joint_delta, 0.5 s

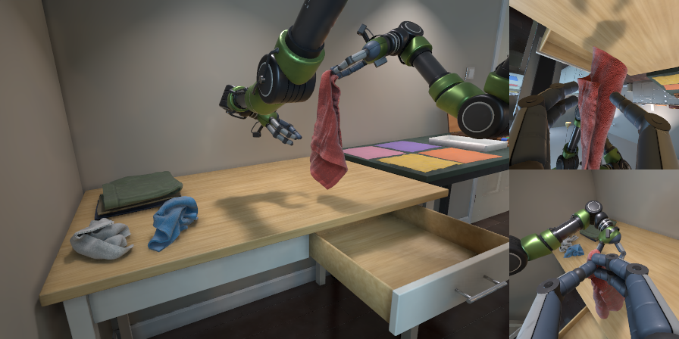R joints 3 13 121 90 -108 68, 524 -30 1233, 46 77 -44, 80 -57 -18, 0, tips 0 -5 142, 12 5 144, -12 6 144. L joints 1 42 47 64 -95 152, 610 64 1037, -63 -52 -58, 64 -77 0, 45, tips 0 32 145, 12 -31 147, -12 -30 146. Torso joints 721. Base. Camera -201 533 1184, 90 -36 -26, -38 -92 -5

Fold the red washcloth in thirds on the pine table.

Rt500518490i500486493m500484492 L482505499496470485492t500497500i500504501m500504501 B500500500
